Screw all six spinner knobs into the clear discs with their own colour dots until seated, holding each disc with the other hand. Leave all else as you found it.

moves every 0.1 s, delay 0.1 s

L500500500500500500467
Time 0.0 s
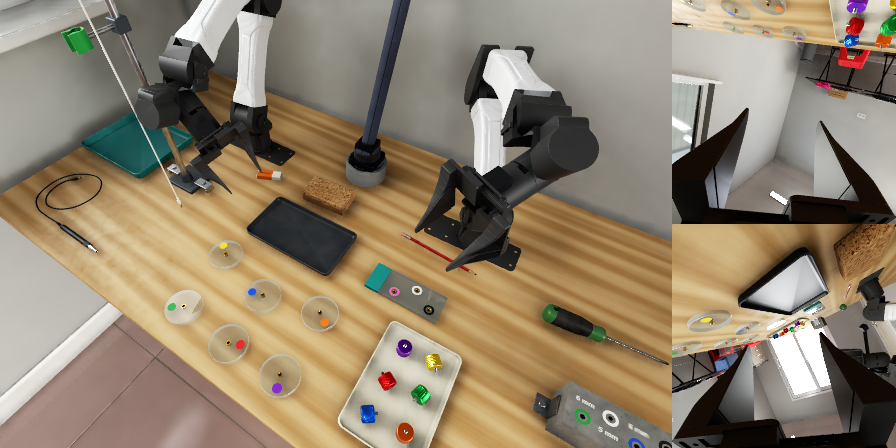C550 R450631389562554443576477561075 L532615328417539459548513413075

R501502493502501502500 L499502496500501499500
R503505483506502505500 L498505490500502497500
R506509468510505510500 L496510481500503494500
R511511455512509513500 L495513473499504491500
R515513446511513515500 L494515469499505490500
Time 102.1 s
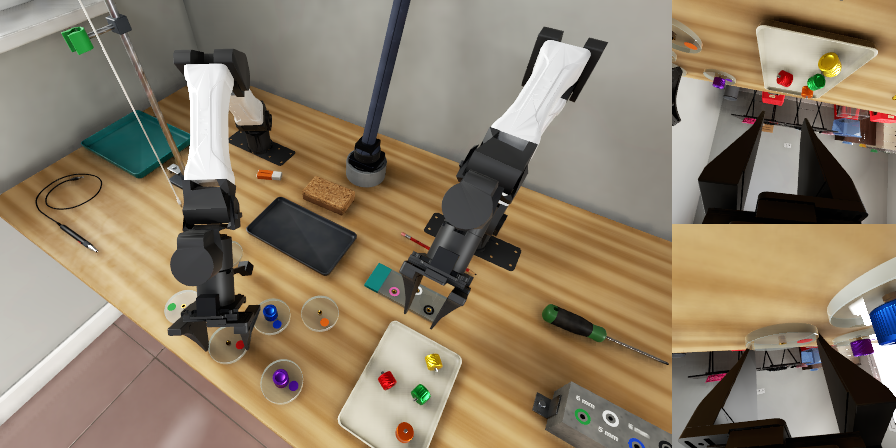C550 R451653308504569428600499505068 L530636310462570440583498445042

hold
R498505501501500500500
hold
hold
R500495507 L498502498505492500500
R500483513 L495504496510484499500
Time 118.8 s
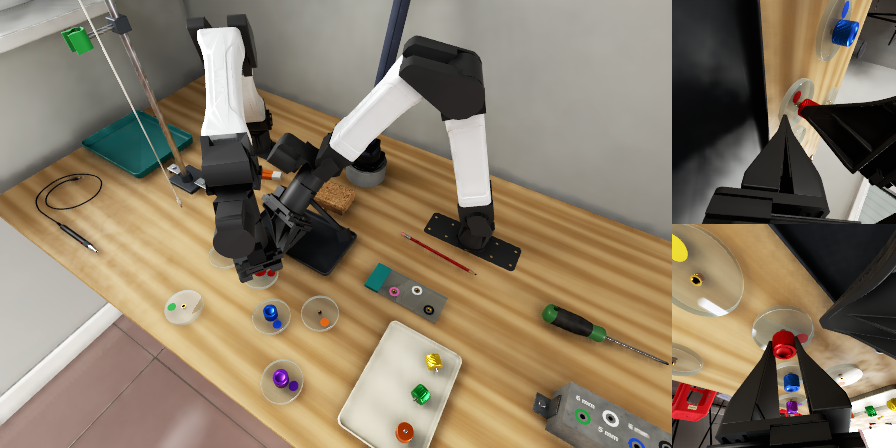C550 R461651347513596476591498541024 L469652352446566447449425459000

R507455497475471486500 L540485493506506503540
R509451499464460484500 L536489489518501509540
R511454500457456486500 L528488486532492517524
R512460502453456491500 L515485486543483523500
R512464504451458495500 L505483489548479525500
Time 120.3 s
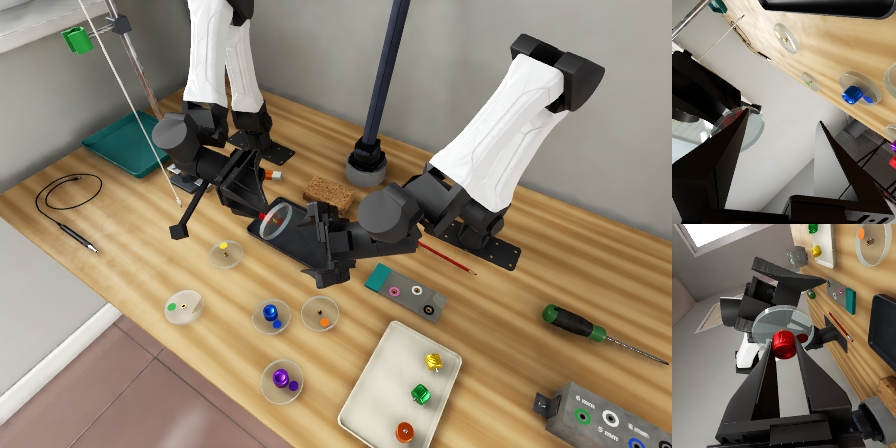C550 R471609351593506463493600499024 L480628339408535517516574435075

R502493504485494502500 L493475485561504503500
R501497502493497501500 L493475484560508499500
R500498501 L491476485556512493500
L489479490550515489500
L482486500535513490500
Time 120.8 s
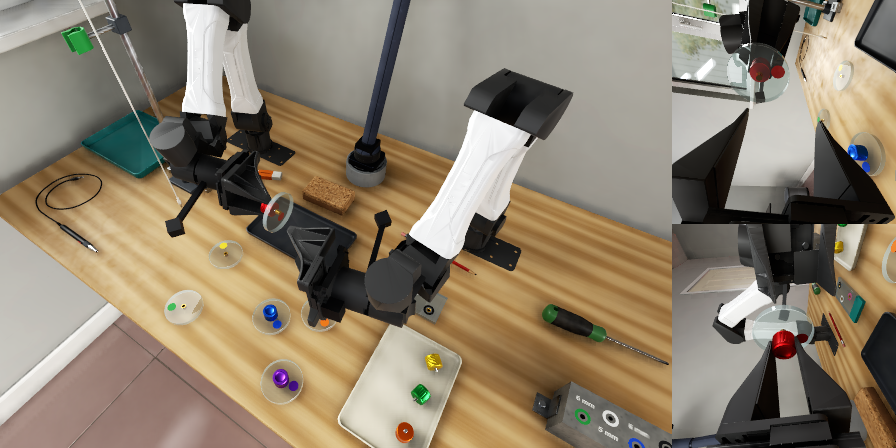C550 R471607352595503468491598483024 L477618333409508541513599509075

L477494508520507493500
L478499514508504496500
L484500513
L491500506
hold
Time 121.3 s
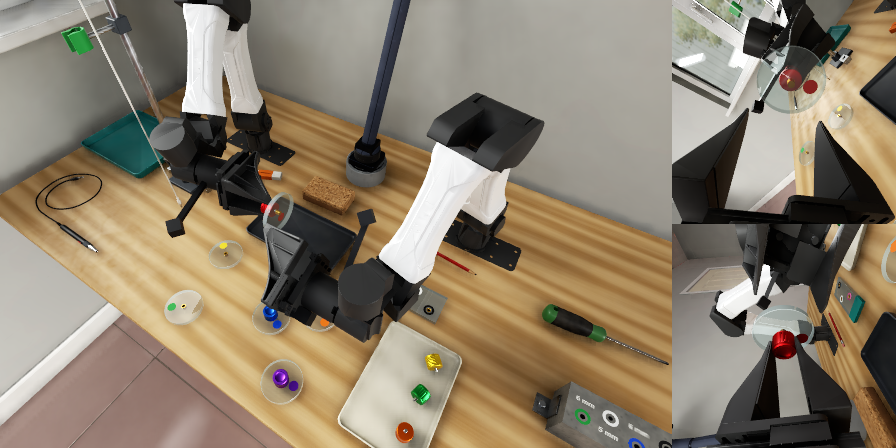C550 R471607352595503468491598483024 L469614336415502553525590537075

L497501500
hold
hold
L496500505500499500500
L494499510500498500500
L496497516500497500500
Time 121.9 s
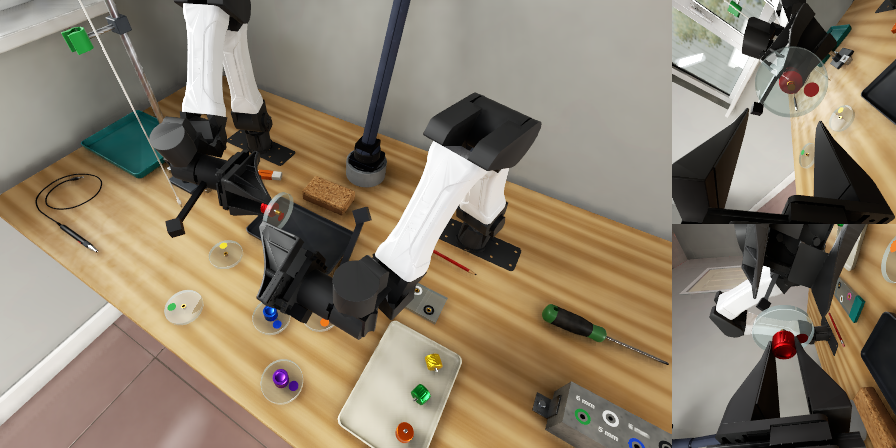C550 R471607352595503468491598483024 L467614337415502553525590537075

L499494520499497499500
L503491521
L505491519
L505494514
L504497509
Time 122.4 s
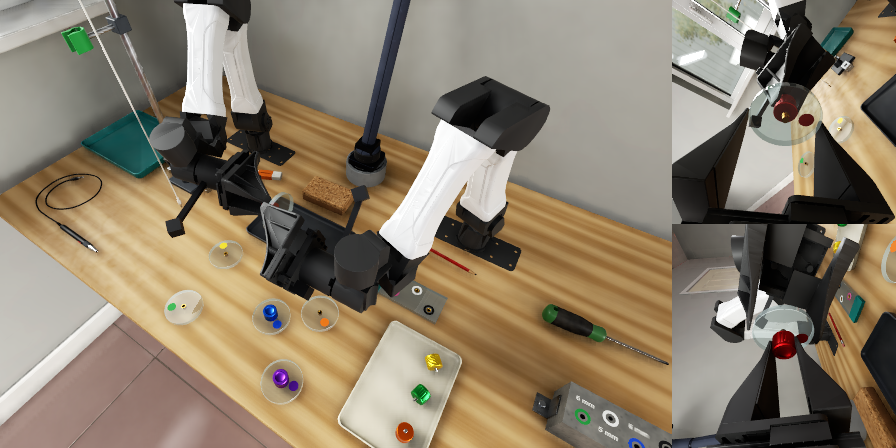C550 R471607352595503468491598483024 L468612345414503550524590537075

L502498505
L501499503
hold
L501499502501500500487
hold
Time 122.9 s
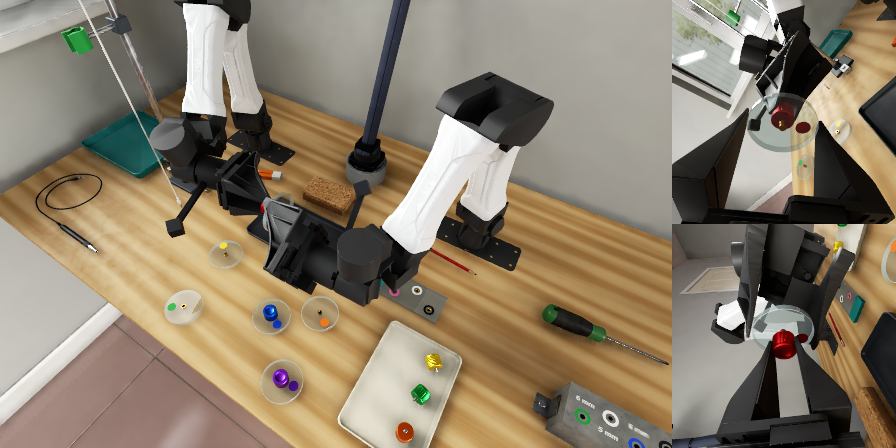C550 R472607352595503468491598484024 L468611346413503550524590537070

hold
hold
L500500502500500500492
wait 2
R499498500499500500526
hold
R500498500499505500500
R500499500499510500500
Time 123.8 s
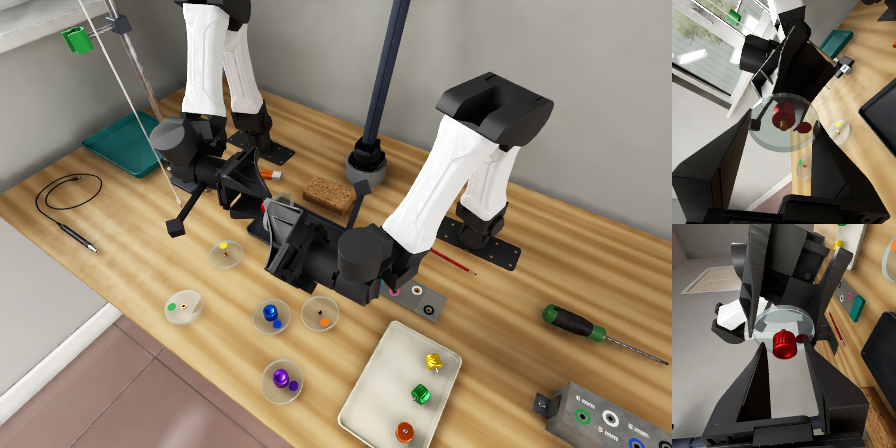C550 R472607352595503468491598483050 L468611346413503550524589538069

R500499500499514498500
R501497500498515497500
R501495500498513496500
R500494500498509496500
hold
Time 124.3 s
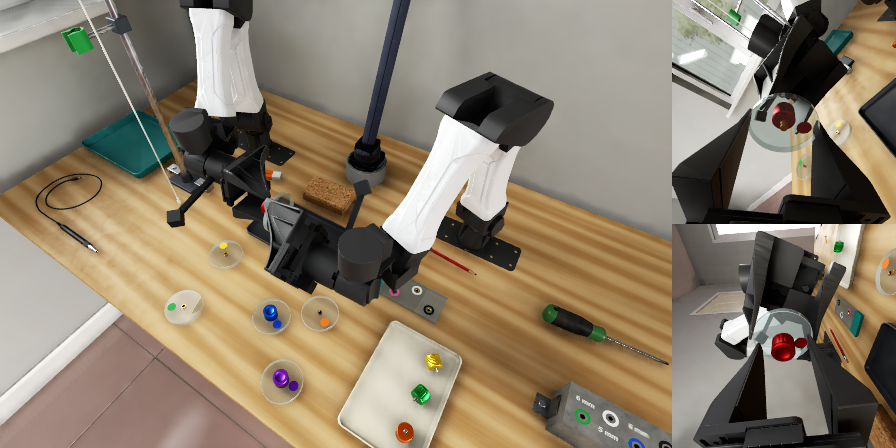C550 R472607351587500450491598484050 L468611346413503550524589538069

hold
hold
hold
R503499499519500488470 L500495500479500513500
R504497497538499477500 L500492499458501527500
